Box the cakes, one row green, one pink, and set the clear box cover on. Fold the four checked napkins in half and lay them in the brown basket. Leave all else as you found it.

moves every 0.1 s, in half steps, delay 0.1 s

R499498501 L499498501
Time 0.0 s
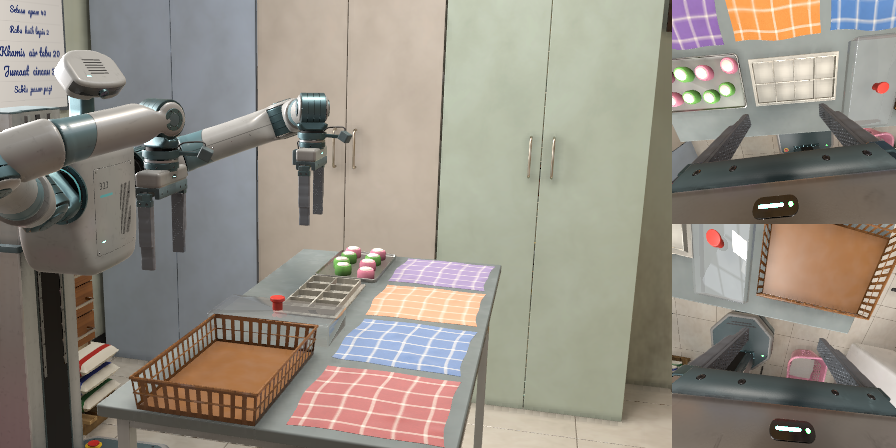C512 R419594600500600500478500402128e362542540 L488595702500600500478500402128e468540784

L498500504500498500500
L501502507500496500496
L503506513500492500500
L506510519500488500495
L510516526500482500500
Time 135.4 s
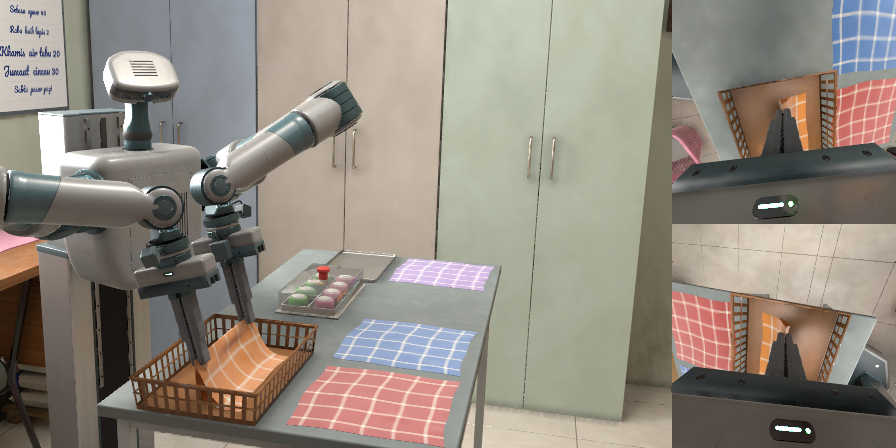C512 R445624546526597495407526527002e350547520 L459624596525597491593474474002e499525655

hold
hold
hold
R497502503 L496502504
R493506504499500499500 L493506504499500499500
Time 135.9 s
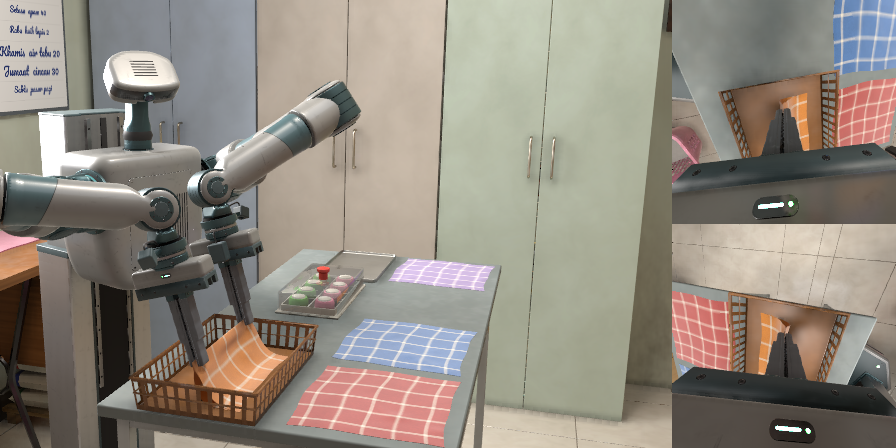C512 R444625546526596495407527527002e348548520 L459625596525596491593473474002e498525655

R487514506e492506499 L487514506
R483520507499500496500e484510500 L483520507499500496500
R478526509498500494500 L478526509498500494500
R474530510498500494500 L474532510499500493500
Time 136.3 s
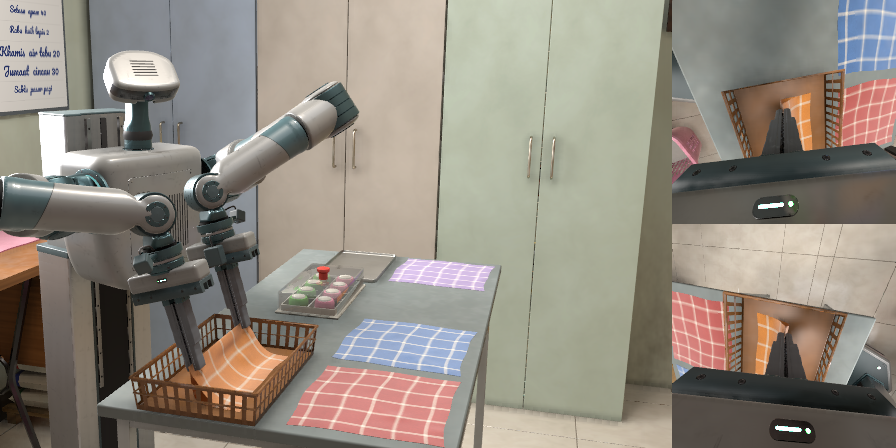C512 R443627547528596494408528527002e347549519 L457627597527596491592472474002e497525653

R471534510498500494500 L472534511499500493500
R471534510498500494500 L472534511499500493500
R474532510498500494500 L475532511498500494500
R475528508498500494500 L477530510498500494500
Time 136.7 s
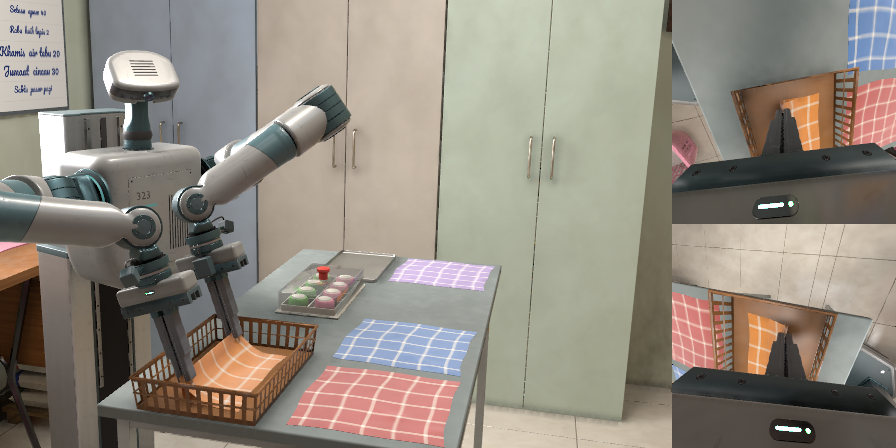C512 R438633548531595493409531526002e342553519 L453633598530595490591468474002e493527648

R481522509 L481524509
R485516508499500496500 L485516508
L491508505499500499500
hold
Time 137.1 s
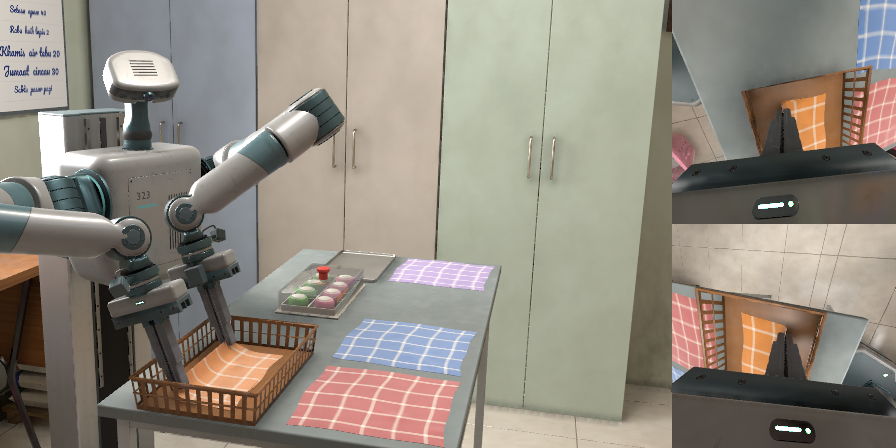C512 R435637549533594492410534526002e338557519 L450637599532594489590466474002e490528644

hold
R499498501
hold
hold
hold
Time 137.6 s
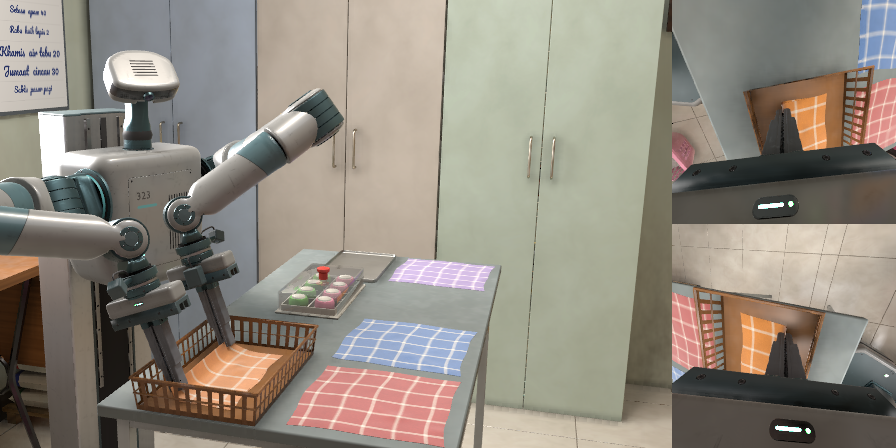C512 R435637549534594492410534526002e337557520 L449637599533594489590466474002e489529643

R500498503500500500522 L500498503500500500522
hold
hold
hold
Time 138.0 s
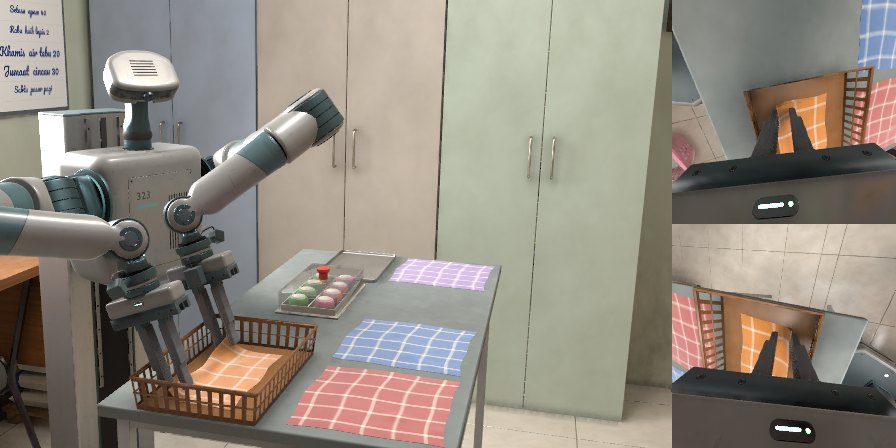C512 R435637549534594492410534526024e337557520 L449637599532594489590466474024e489529643

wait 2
R499494501 L497494503
R497488503500500503500 L497490503500500503500
R494480502501500507500 L494482505502500506500
R493474504502500509500 L493476504502500509500
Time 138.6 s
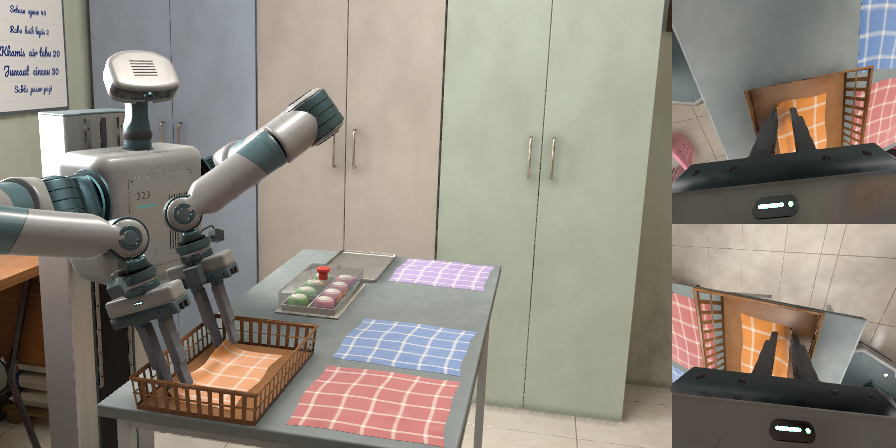C512 R435636549533594493410534526024e337557520 L449636599532594489591466474024e489528644

R493470504502500511500 L493470504502500511500
R494466505502500511500 L494466502502500511500
R498462504503500513500 L497464503503500513500
R503460503505500514503e532462503 L503462503505500514503
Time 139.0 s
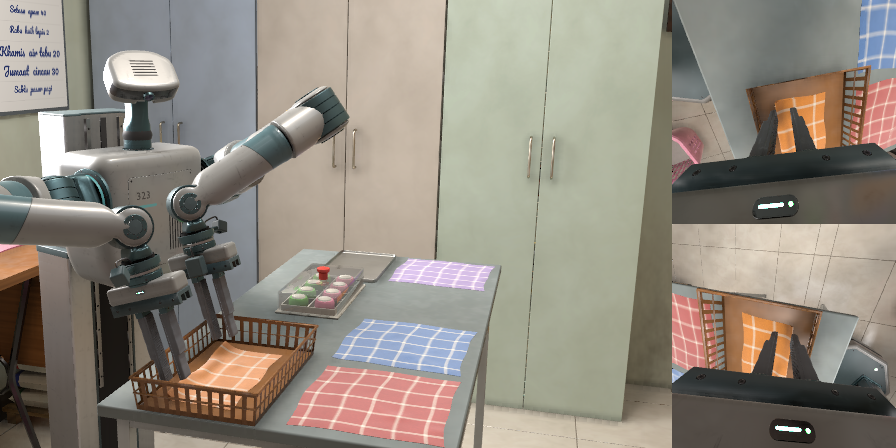C512 R434632549528596494408528526024e338554520 L448632599526596490592472474024e492527647

R507458499505500517500 L508458501505500517500
R511454501506500519500 L513454499505500517505
R513452499506500519500 L514452498505500517500
R514454501505500517503 L514454498505500517500
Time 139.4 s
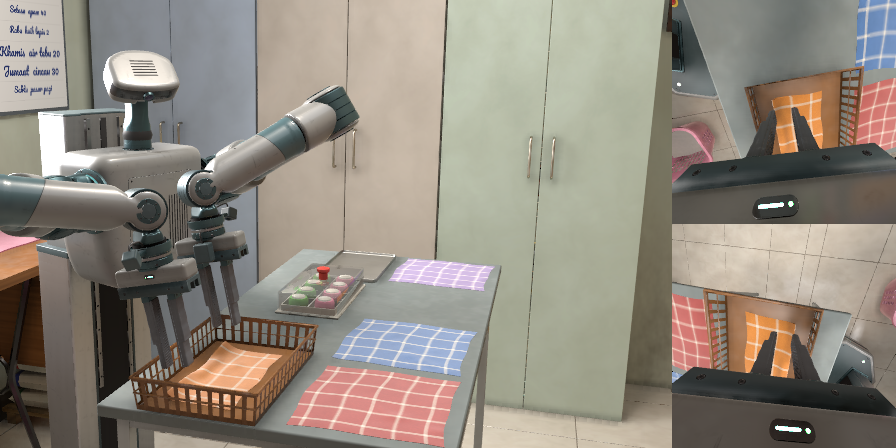C512 R435625549519598497406519527027e344548520 L449625599518598493594481473029e498527652

R513462499502500514500 L510464499505500514500
R510470499502500511500 L510472499502500511500
hold
hold
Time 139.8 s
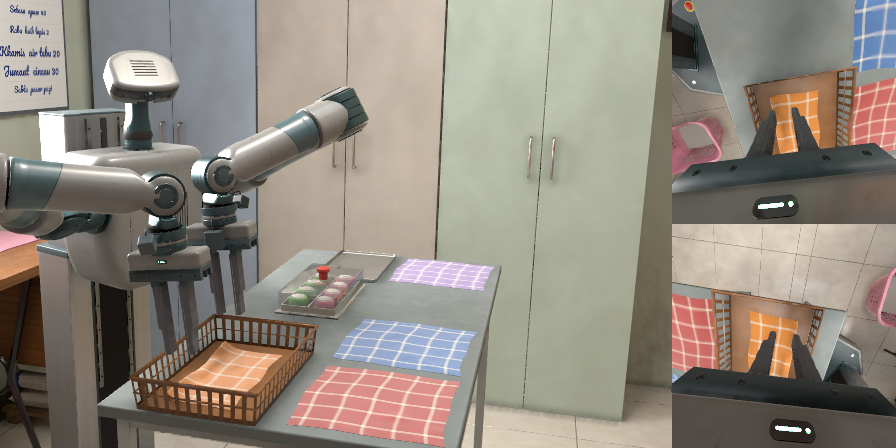C512 R437620548511599499404511527030e350543521 L451620598510599495596489473029e503527657

hold
R500496503
hold
L500498503
hold
R504498504 L505496506
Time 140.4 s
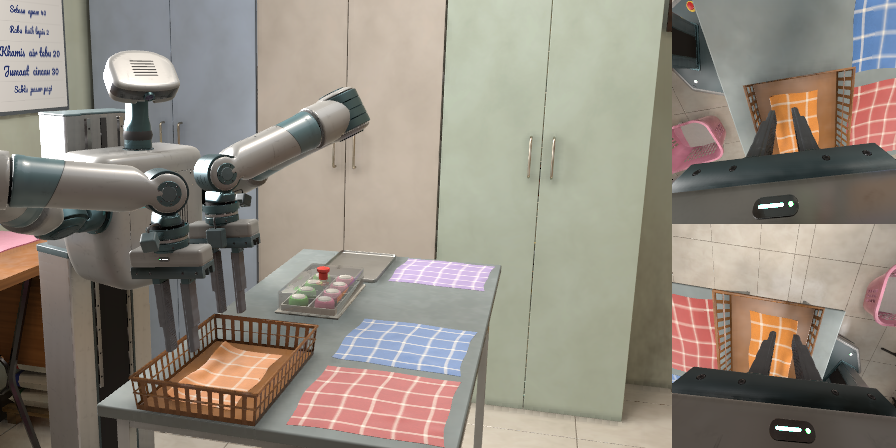C512 R437619548510599499404510527030e351542521 L451619598509599495596490473029e504528658

R512498508500500500503 L512496508501500501504
R525496513501500501500 L525496513e517500519
R537496521500500503503 L537496518501500504503
R549494526501500504500 L551494524501502504500
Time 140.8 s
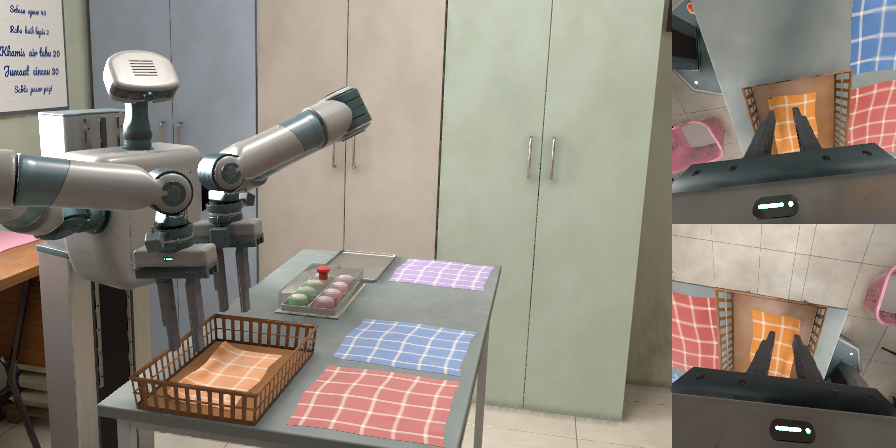C512 R439619549510600499404509527036e353542521 L454619599509600496596490473036e505528659

R560494532501500504504 L562494531501502504504
R570492537501502504500e597472516 L573494537502502506500
R578492540501502504504 L581494540502502506504
R587492543501502504500 L588492542502500506500
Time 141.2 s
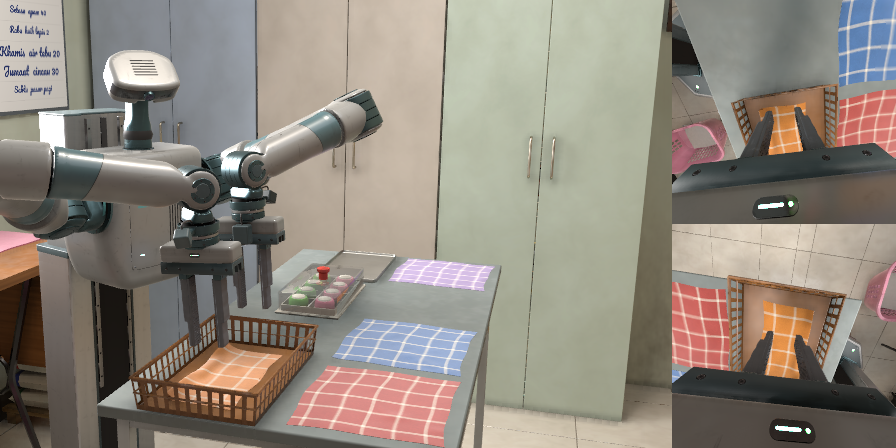C512 R449618554507600500404506528044e365538522 L464618603506600496596493472044e511529667

R592492547502502506503 L592492544502500506503
R595492547502502506500 L596492545502502506500
R596492548e618486537 L599494546502502506500e544520586
R596492548501502504500 L599494546501502504500
